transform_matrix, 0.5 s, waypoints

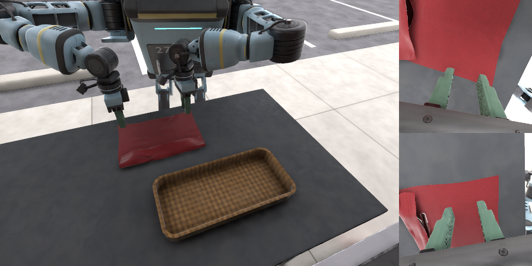R 415 -217 67, 12 3 -99, -96 -26 -12, 35. L 354 13 65, 13 3 -99, -96 -25 -14, 35. Base. Camera 960 -2 552, -69 8 -72, 9 100 2
right matrix: 0.259 -0.958 0.119 0.415 -0.966 -0.257 0.033 -0.217 -0.001 -0.123 -0.992 0.067; gripper: 0.035
left matrix: 0.254 -0.958 0.133 0.354 -0.967 -0.252 0.030 0.013 0.005 -0.137 -0.991 0.065; gripper: 0.035
base: 0.000 0.000 0.000

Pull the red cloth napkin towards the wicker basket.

right matrix: 0.247 -0.969 -0.004 0.379 -0.969 -0.247 -0.004 -0.226 0.003 0.005 -1.000 0.069
left matrix: 0.244 -0.970 0.011 0.319 -0.970 -0.244 0.002 0.004 0.001 -0.011 -1.000 0.066
